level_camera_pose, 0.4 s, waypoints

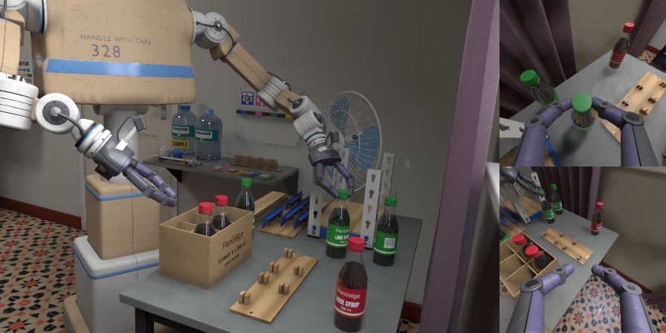R -138 229 730, 77 62 13, 16 1 -99, 26, tips 0 -22 146, 0 21 146. L 249 288 1017, 31 65 -69, -91 0 -41, 23, tips 0 19 145, 0 -20 146. Base. Camera 471, 1 22 98, 100 -5 0
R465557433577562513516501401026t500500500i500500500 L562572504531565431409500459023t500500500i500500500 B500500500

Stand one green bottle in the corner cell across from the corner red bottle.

L557554500527564428407500464008t500480491i500530487
